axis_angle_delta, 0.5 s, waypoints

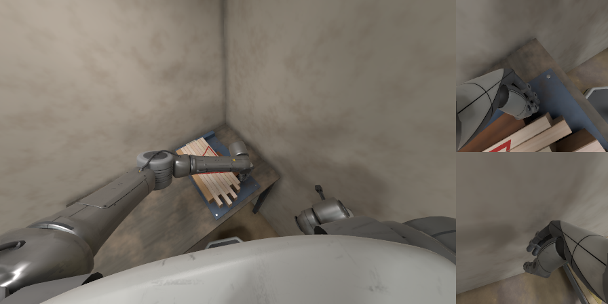R 192 -458 127, 11 -3 -99, -23 -97 1, 23, tips 15 31 134, 25 70 135, 7 70 135, -11 71 131. L 472 -161 30, -27 34 -90, -38 82 42, 0, tips 18 -45 134, 25 -55 135, 6 -54 135, -9 -55 131. Base. Head -10 54. Camera 117 -18 805, 57 -10 -81, -18 -98 0

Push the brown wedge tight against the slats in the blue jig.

right position: 0.2 0.0 0.0; rotation: -0.23 0.97 -0.02 0.1; thumb: 0.1 0.0 0.0; index: 0.0 0.1 0.1
left position: 1.7 0.7 0.0; rotation: 0.32 -0.49 0.81 1.5; thumb: 0.0 -0.2 -0.1; index: 0.0 0.3 -0.1; middle: 0.0 0.1 0.0; ring: -0.2 0.0 0.0
base: 0.0 0.0 0.0
